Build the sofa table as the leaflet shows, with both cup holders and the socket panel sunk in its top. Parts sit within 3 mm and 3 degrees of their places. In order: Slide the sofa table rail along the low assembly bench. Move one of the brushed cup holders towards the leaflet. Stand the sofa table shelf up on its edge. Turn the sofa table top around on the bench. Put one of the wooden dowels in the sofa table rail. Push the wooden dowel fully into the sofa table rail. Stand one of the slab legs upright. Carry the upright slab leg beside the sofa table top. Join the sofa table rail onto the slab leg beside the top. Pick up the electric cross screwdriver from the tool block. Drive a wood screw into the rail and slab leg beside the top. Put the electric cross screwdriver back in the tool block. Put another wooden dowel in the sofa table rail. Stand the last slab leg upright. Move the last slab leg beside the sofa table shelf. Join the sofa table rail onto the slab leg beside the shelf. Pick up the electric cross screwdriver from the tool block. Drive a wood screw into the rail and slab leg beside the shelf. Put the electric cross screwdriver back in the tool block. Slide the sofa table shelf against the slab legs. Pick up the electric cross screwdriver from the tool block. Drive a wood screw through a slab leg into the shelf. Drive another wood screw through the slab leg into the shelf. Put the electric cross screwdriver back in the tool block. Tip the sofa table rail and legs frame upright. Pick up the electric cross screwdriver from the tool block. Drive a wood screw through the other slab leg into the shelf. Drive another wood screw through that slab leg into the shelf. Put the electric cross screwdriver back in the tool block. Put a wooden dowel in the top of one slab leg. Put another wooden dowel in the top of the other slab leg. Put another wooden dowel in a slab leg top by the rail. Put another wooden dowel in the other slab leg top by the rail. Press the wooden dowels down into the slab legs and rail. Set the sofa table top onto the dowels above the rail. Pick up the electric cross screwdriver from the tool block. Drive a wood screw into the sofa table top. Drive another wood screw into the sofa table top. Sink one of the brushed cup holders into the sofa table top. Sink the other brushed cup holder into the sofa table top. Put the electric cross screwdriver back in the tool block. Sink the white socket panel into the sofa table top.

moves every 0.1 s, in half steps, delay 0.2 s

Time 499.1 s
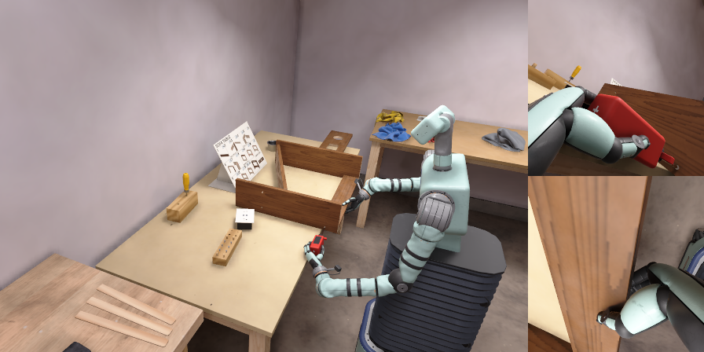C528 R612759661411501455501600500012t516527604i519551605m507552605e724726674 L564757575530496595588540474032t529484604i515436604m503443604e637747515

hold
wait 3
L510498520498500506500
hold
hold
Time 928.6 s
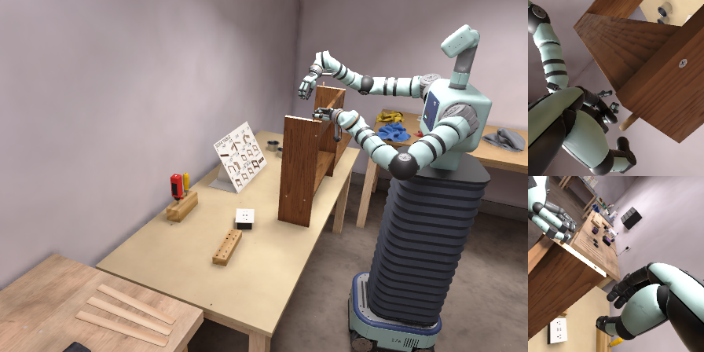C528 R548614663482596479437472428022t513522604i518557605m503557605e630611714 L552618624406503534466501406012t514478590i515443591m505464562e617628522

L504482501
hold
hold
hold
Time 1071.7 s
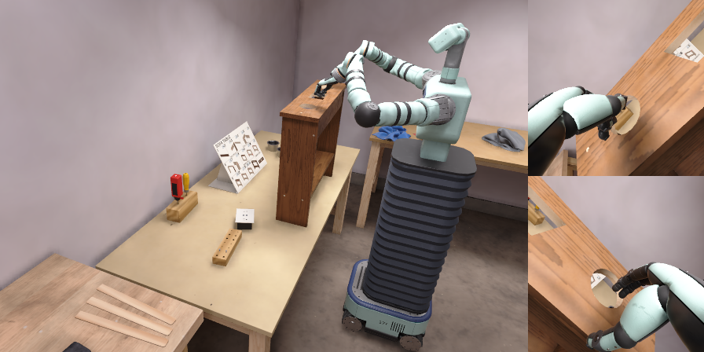C528 R600612731494600502408494538061t513503604i518576605m503576605e676595769 L565611645494600503592507462000t536438584i517465560m505465569e594600567

Lm500499496
Rt513507501i501508499m500503500 Lt499502500m500499497
Rt537528495i502521494m500514500 Lt500501500
Rt546549482i503534485m500533495 Lt499500499
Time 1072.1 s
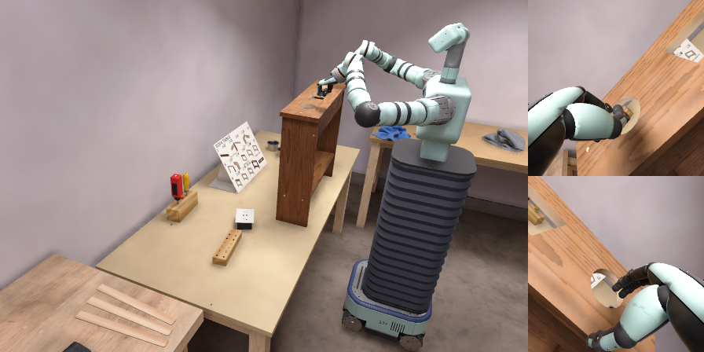C528 R600612731494600502408494538061t513503604i518576605m503576605e676595769 L565611645494600503592507462000t530444586i517465554m505467555e594600567

Rt531563466i503530483m500541488
Rt498561462i503523483m500532485
Rt487539473
Rt486520486i501504496m500508492
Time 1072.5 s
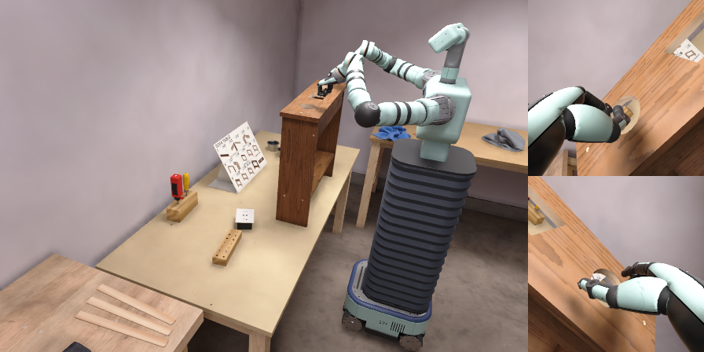C528 R600612731494600502408494538048t562547589i520608593m503608601e676595769 L565611645494600503592507462000t529445585i517465554m505466554e594600567

Rt495504498i500483512m500498502
Rt500492509i497441514m500458517
Rt495481518i495421485m501418500
Rt484474519i496440457m501420464
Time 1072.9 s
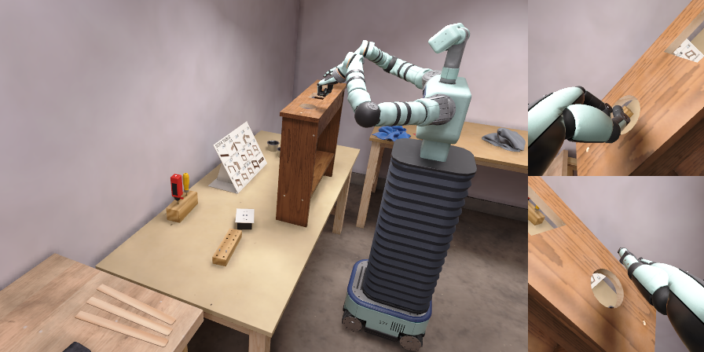C528 R600612731494600502408494538021t550586562i522614587m503624590e676595769 L565611645494600503592507462000t529445585i517465554m505466554e594600567

Rt481480512i498475458m501453451
Rt485486507
Rt494494502i500500494m500499489
Rt498496501i500500498m500500494
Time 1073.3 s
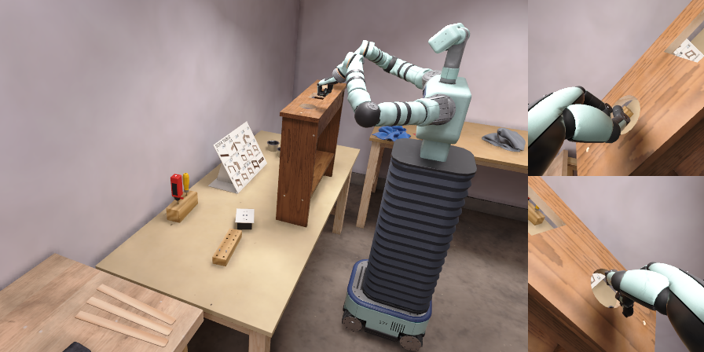C528 R600612731494600502408494538000t536562583i517535560m504534569e676595769 L565611645494600503592507462000t529445585i517465554m505466554e594600567

Rt499498501m500501495 B501500500
Rt499498500 B509501501
B522503501
B533504502
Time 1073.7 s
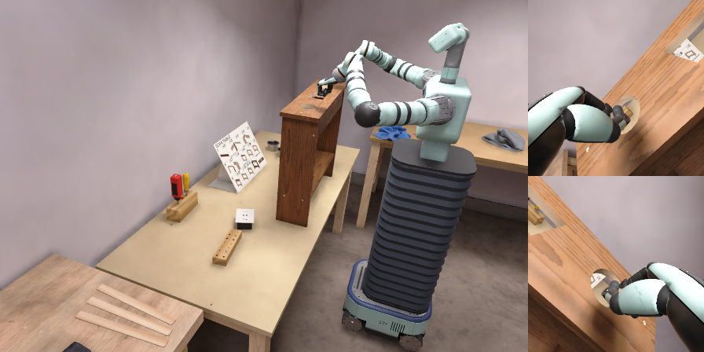C528 R600612731494600502408494538000t530556585i517535554m505533556e676595769 L565611645494600503592507462000t529445585i517465554m505466554e593600567

B537504502
B532504502
B520503501
hold
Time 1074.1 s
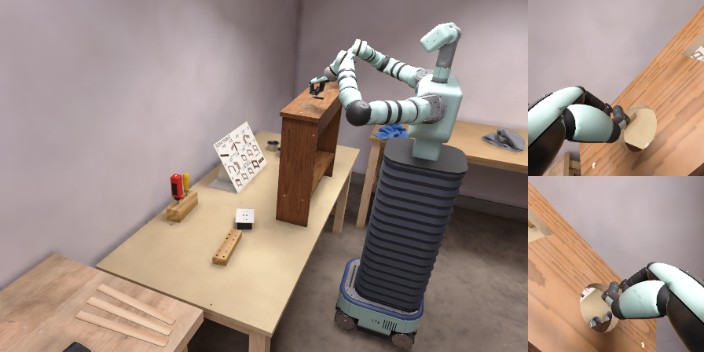C528 R588612734494600502407494537000t529555585i517535554m505534553e663595772 L553611648494600503592507462000t529445585i517465554m505466554e581601570

hold
hold
hold
hold
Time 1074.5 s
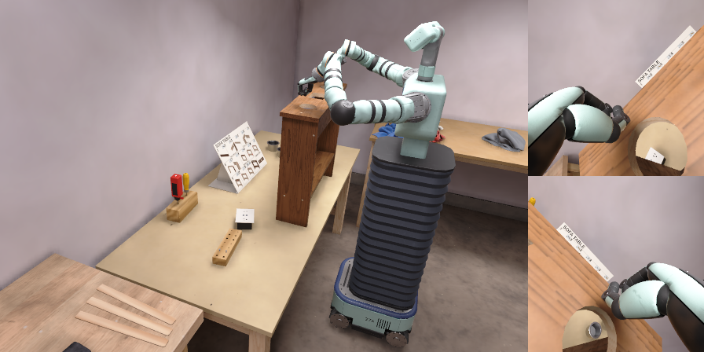C528 R581612735495600502407494537000t529555585i517535554m505534553e659594774 L546612649494600502592506462000t529445585i517465554m505466554e577600570

hold
hold
hold
hold
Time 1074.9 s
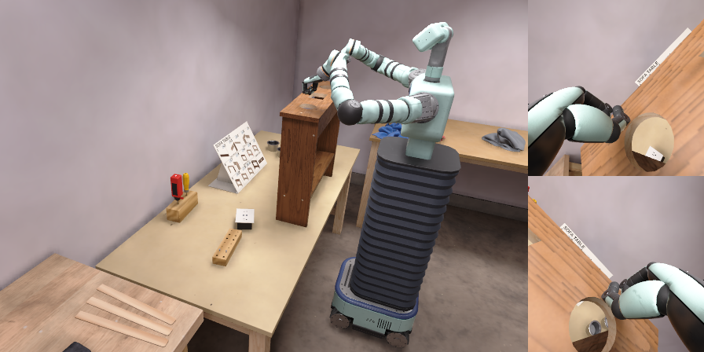C528 R582612735494600502407494537000t529555585i517535554m505534553e658595773 L548611649494600503592507462000t529445585i517465554m505466554e577601571

hold
R511496504500496500500 L508496494500504500500
R504500514500492500500 L494500492500508500500
R503504524501488498500 L486504485498512499500
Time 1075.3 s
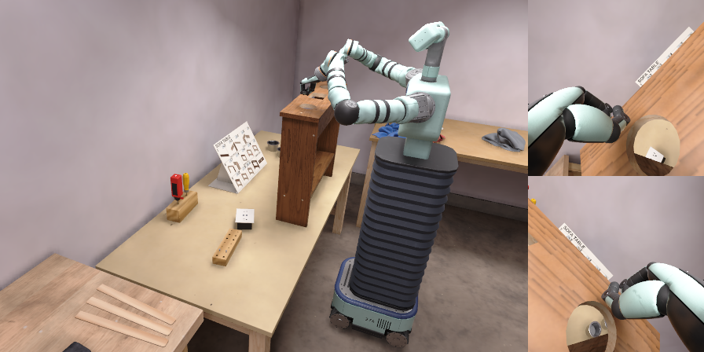C528 R582612735494600502407494537000t529555585i517535554m505534553e658594774 L548611648494600503592507462000t529445585i517465554m505466554e577600571

R505506531501482498500 L484506478499518497500
R512504540501476498500 L483506467499524497500
R523504547501472498500 L484504459498530499500
R526504550501468498500 L485504455498532499500
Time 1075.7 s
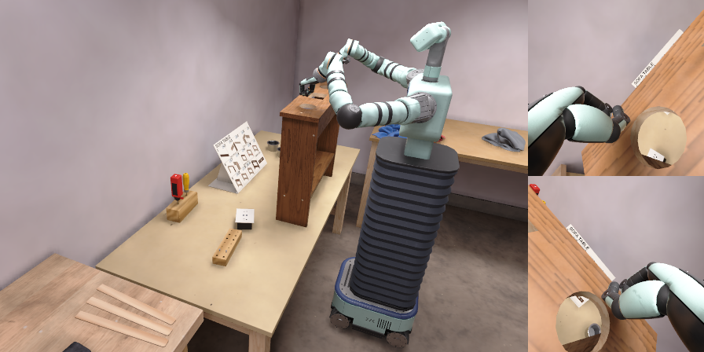C528 R583613740495600501404495528000t529555585i517535554m505534553e662598776 L545612645495600502588505453000t529445585i517465554m505466554e578604568

R525504554501466496500 L485506455497532497500e512532481
R520506555499468496500 L481508456497532497500
R517508552499470497500 L478510459496532499500
R515510545501472498500e516522503 L479512466496528499500
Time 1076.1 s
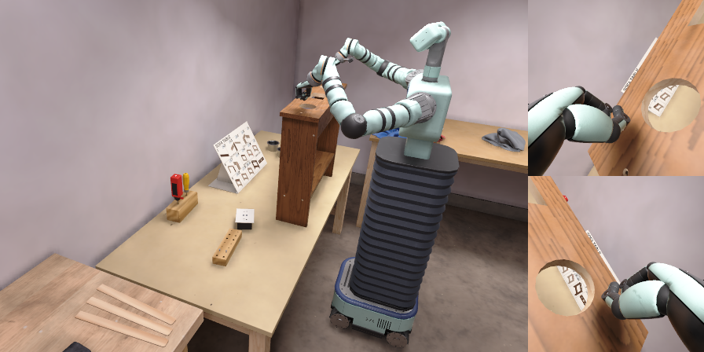C528 R588614751497600501400497504000t529555585i517535554m505534553e672603780 L541614636497600502575503433000t529445585i517465554m505466554e582610561

R514512536503478499500 L486512472498522499500
R510512526501484498500 L493512477498514499500
R510510516501490498500 L497510484498510499500
R508508507503494499500 L501508492
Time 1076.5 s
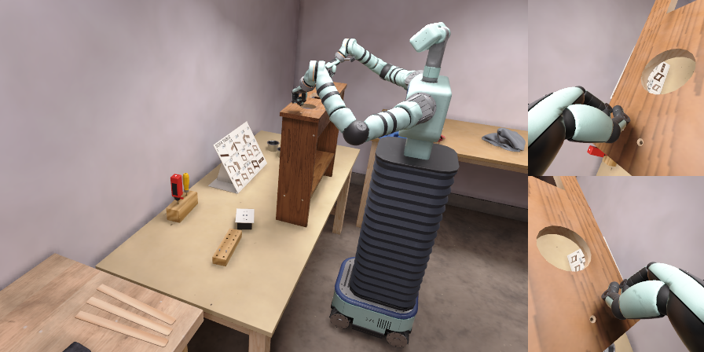C528 R591617762498600500402498483000t529555585i517535554m505534553e677608781 L537617628499600501559501419000t529445585i517465554m505466554e584615559

R503506503 L501506496
R502502501500500500500 L503502499500500500500
hold
hold
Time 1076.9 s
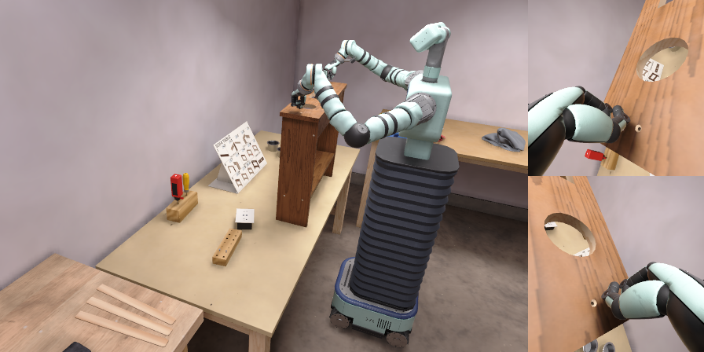C528 R592620764499600501403499477000t529555585i517535554m505534553e678609781 L536620626499600500555501416000t529445585i517465554m505466554e584617558

hold
hold
R499504497 L498504499
R496510499 L496510501
R494514500 L494514500
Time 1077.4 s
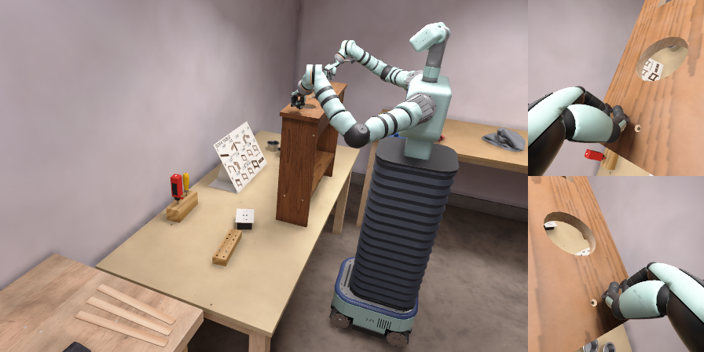C528 R592620764499600500403499477000t529555585i517535554m505534553e678609781 L536620626499600500555500416000t529445585i517465554m505466554e584617558

R494516500 L496516501
R497514501501500498500 L498514499
R502514501 L501514498
R501518498500500500500t500499502 L500518500t500501502
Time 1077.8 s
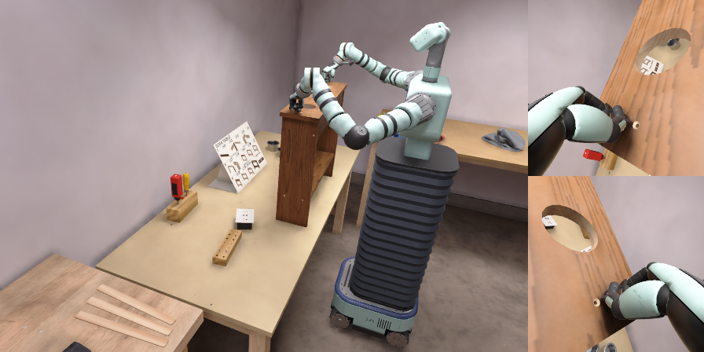C528 R590623764499600500403499477000t529555585i517535554m505534553e677611780 L534623626499600500555500416000t529445585i517465554m505466554e584619559

R498520499 L499520502499500497500
R497522501 L497522503t500503504
R496524501 L497524503
Rt500497505 Lt500504505
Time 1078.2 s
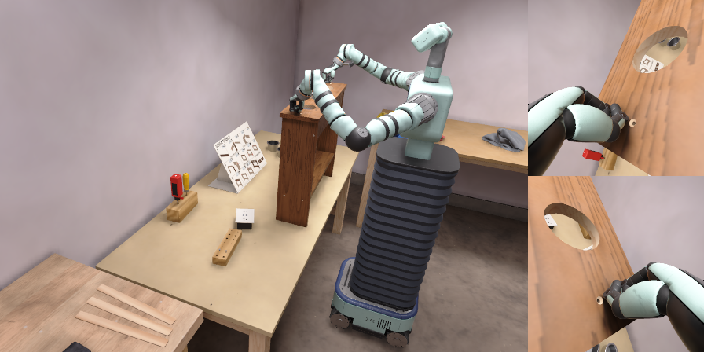C528 R591625764499600500403499478000t529557582i517535554m505534553e677613780 L535625626499600501555501416000t529442582i517465553m505466554e585620559

R496522501t500496505
Rt500496506 Lt500505506
Rt500495506 Lt500506507
R494522500t500494507
R494524500t500493508 L494522504t501507508
R494526500 L494526504t501508508
R491528501t501492508 L492528504t501508509
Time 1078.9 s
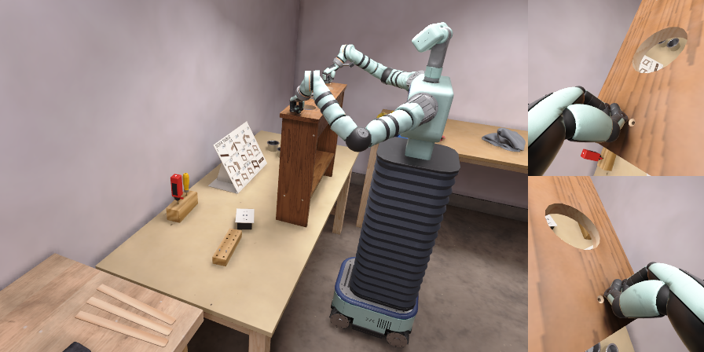C528 R591625764498600499403498478000t528558582i517536554m505534553e678613780 L535625626500600502555501416000t528442582i517465553m505466554e585621559

R491530501t501492509 L492530506t501509509
R489532503t501491509 L492532506
R489532503t501490510 L490532505t501510510e504522506
Lt501511510
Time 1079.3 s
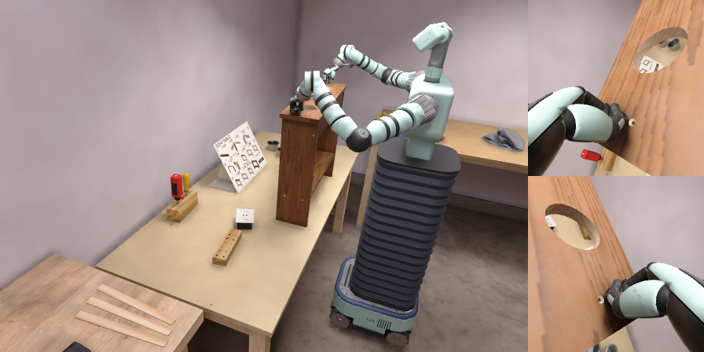C528 R591626764498600499403498478000t528558582i517536554m505534553e678613780 L535626626500600502555502416000t528442582i517465553m505466554e585621559

R489532503t501489510 Lt501511511
Rt501489511 Lt500512511
Rt501488511 Lt500512512
L492530506t500513512
R491522501t501487512 L492522506
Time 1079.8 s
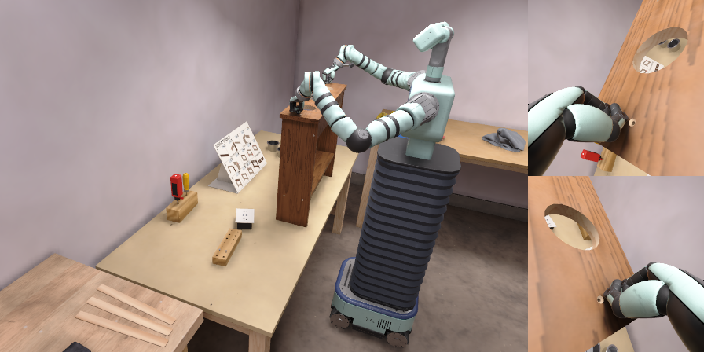C528 R591626764498600499403497478000t529558582i517536554m505534553e677614780 L535626626500600502555502416000t529442582i517465553m505466554e585622560

R491512501 L492510504t501514513
R494492500t501486512 L495492503t501514513
R503476499t500486512e497486501 L502476501t500514512
R524470491 L523470488t500512509
R551472479t500492506 L552472477t500509506
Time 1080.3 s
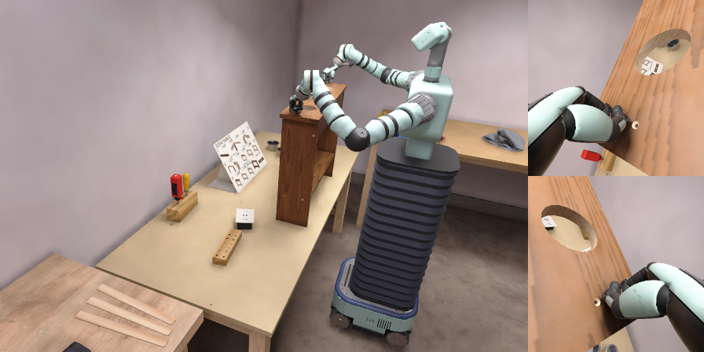C528 R590625764498600499403498478000t529555585i517535554m505534553e677612780 L535625626500600502555501416000t529445585i517465554m505466554e584621560

R580478467t500507495 L580478467t500494495
R592488462t500511491 L591488464t500489491e541492444
R577500470t500511491 L577500470t500489490e538500455
R553512479 L551512479e532504466
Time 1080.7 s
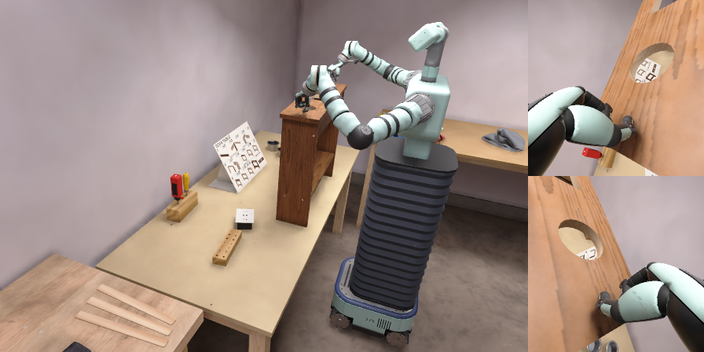C528 R598620761499600500403499478000t529544595i517535554m505534553e686608782 L543620623500600500555500416000t529457595i517465554m505466554e589616551

R522522490t500503497 L522520490t500497497e518512485
R502522501 L503522499e508516496
R497520503 L495520503
R498514499 L497514501
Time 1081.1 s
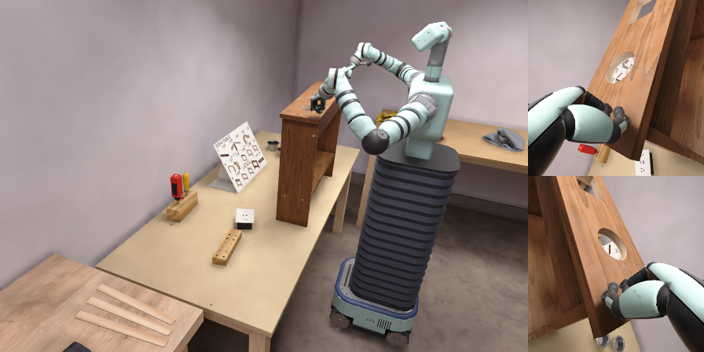C528 R611622756499600501403499478000t529554587i517535554m505534553e698606782 L556622618499600500555501416000t529446586i517465554m505466554e596617544

R503512497 L503512499
R505514497 L505514497
R500518500t500498503 L502518501t500501502
R497522501 L497520501
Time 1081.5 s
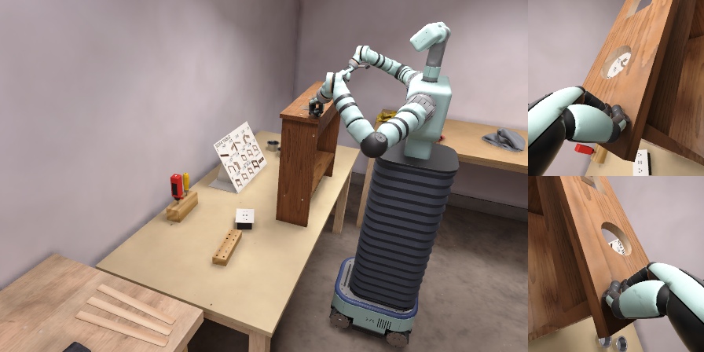C528 R610625756499600500403499478000t529556583i517535554m505534553e699607782 L555625618500600500555500416000t529444583i517465554m505466554e596620544

R496524501 L497524503t501503505
R496526501 L497526503t501504506
Rt500496505 Lt501505506
R494526500t500495506 Lt501506507
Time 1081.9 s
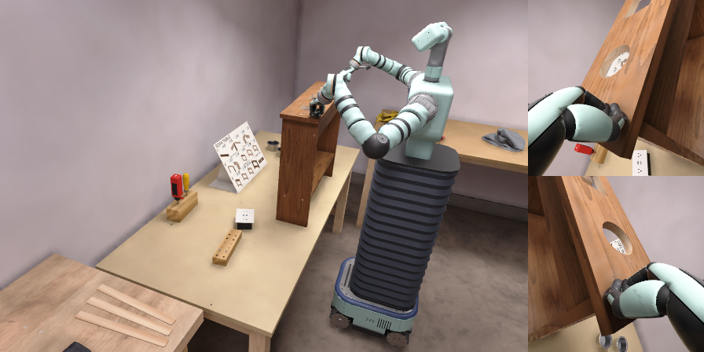C528 R611626756498600499403498478000t528558582i517536553m505534553e698608782 L555626618500600501555501417000t528442581i517465553m505466554e596621544

Rt501494506 Lt501507508
Rt501494507
R494524500t501493507 L494524504t501508509
R494516500t501492508 L494514504t501509509
R496504501 L497502503t501510510
R498484499t501491509e496492501 L499484502t501509509
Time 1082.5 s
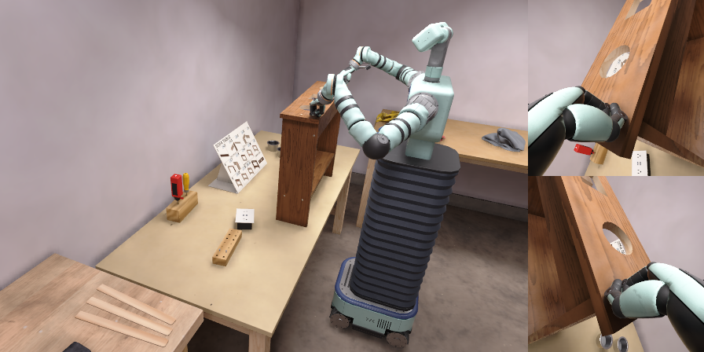C528 R611626756498600499403498478000t528558582i517536553m505534553e698608782 L555626618500600502555502416000t528442582i518464553m505466554e597621544

R503466499t501491509 L502466501t501509509
R507460498t500496504 L505462497t500504504
R509468497t500503497 L510468495t500497497
R508482496t499505495 L508480496t499495495
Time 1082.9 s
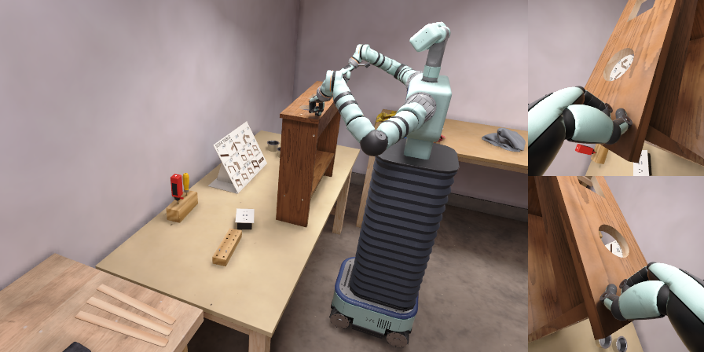C528 R610622756500600499403500478000t529550590i517535554m505534553e698606782 L554622619501600500555500416000t529450590i517465554m505466554e596616543

R503492499 Lt499495495
Rt500503498 L500498500
hold
Lt500499499
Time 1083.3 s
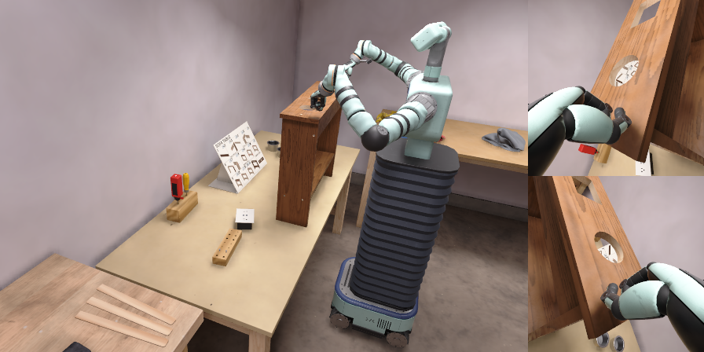C528 R611618756499600500403500478000t529553587i517535554m505534553e697603782 L556618618500600500555500416000t529447587i517465554m505466554e595613543

hold
hold
L504500499e496510505
hold
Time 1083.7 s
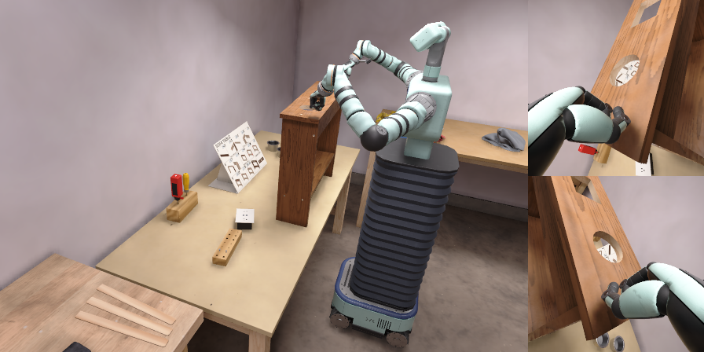C528 R610618756500600500403500478000t529554586i517535554m505534553e697603782 L555618618500600500555500416000t529446586i517465554m505466554e595613543

L500498500
hold
R503498499
R503502499 L504502499
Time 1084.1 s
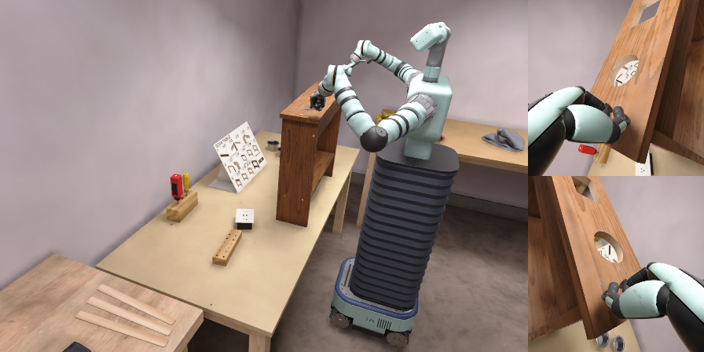C528 R611618756500600500403500478000t529554586i517535554m505534553e697604782 L555618618500600500555500416000t529446586i517465554m505466554e595614544

R504510499 L504512499
R504518501 L503518499
R502520501 L503518499
R501518498 L503518499
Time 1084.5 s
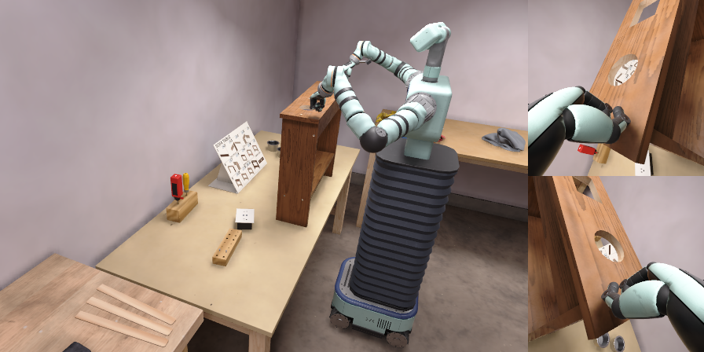C528 R611620756500600500403500477000t529554586i517535554m505534553e698604782 L555620618500600500555500416000t529446586i517465554m505466554e595615544

R503514499 L501516498
R502514501 L501514498
R500518500 L500518500
R498522499 L499522502
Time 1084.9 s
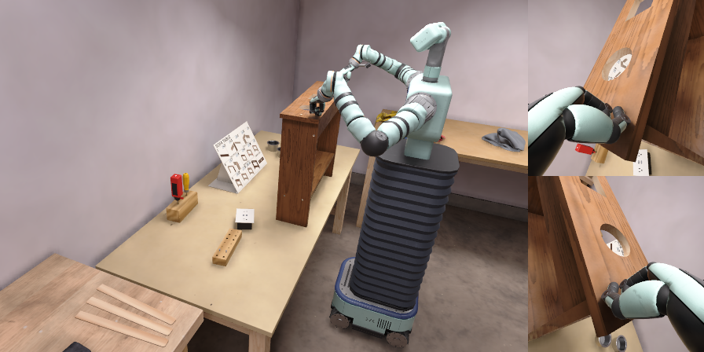C528 R611624756500600500403500478000t529554586i517535554m505534553e699607782 L555624618500600500555500416000t529446586i517465554m505466554e596618543

R496526501 L497526503
R491532503 L492532506
R489538503t500497504 L489538507t501503505e504530506
R487540502t500495506 L489542507t501504506
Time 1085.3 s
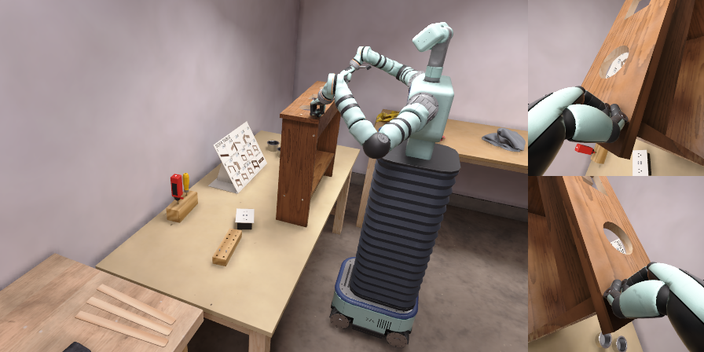C528 R612626756498600500403498478000t528558582i517536553m505534553e699608782 L556626618499600501555501416000t528443582i517465553m505466554e597620544

R486504506501500498500 L486504506501500498500t502505506
R486504506501500498500t501493507 Lt502506507
R491506503
Rt500494506 Lt500505506
